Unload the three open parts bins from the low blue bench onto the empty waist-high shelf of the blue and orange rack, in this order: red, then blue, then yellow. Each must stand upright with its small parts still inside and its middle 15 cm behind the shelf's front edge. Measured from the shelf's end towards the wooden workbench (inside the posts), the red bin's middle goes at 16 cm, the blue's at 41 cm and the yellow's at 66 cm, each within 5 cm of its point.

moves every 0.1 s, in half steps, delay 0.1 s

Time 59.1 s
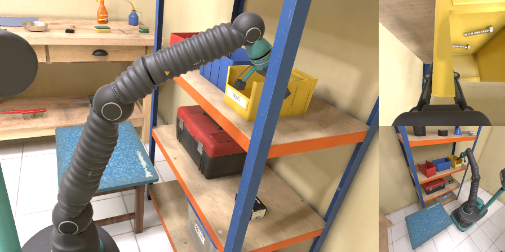C529 R575576444563573527461500592036e459587420

hold
hold
hold
R487482493
R471464487
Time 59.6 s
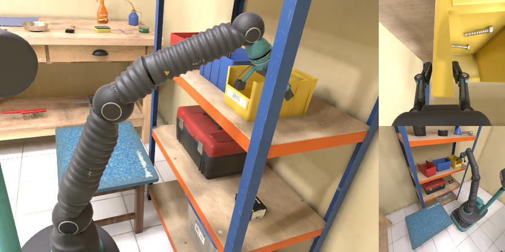C529 R575576444563573527461500592046e459587420

R459450484
R459450484
R463454484
R467462487
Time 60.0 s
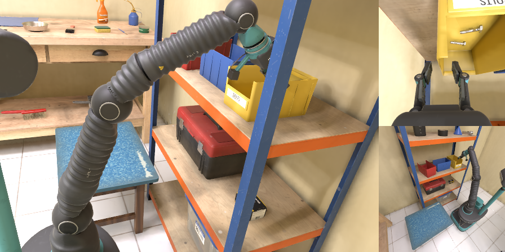C529 R567565441563573527461500592046e459587419

R463470490500500504500
R452476493497500506500
R432482493497500508500
R414484493497500510500
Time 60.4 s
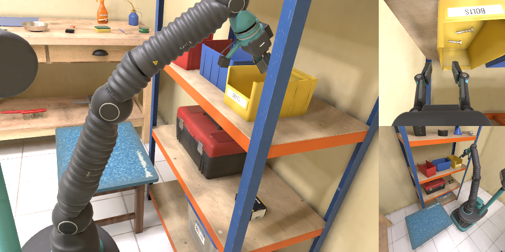C529 R559560439561575526461500592046e455586419

R406488493497500508500
R412494491498500504540
R423494490500500498540
R439496488502500496540
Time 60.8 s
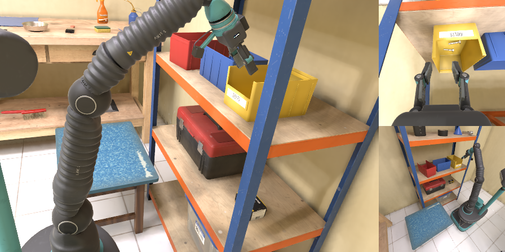C529 R540557437558577525461500592046e437582417

R455498487503500492540
R469498491503500490539
R482498496
hold
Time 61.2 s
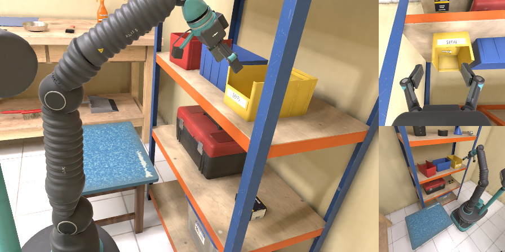C529 R531557435563573527461500592086e425582416

hold
hold
hold
hold
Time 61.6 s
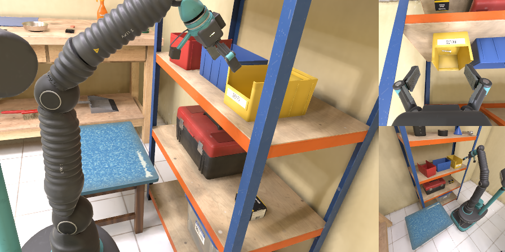C529 R531557435563573527461500592095e425582416

hold
hold
hold
hold
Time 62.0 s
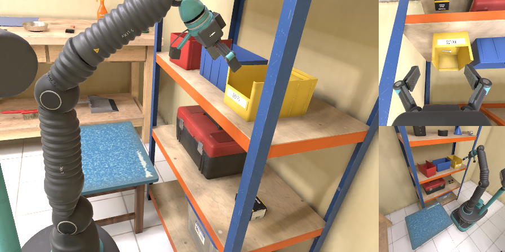C529 R531557435563573526461500592095e425582416

hold
hold
hold
hold
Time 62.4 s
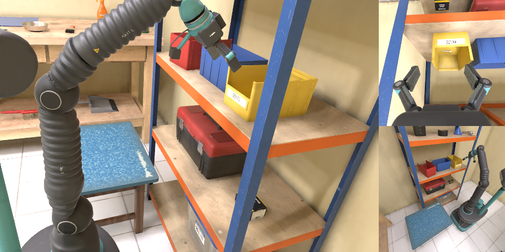C529 R531557435563573526461500592095e425582416

done
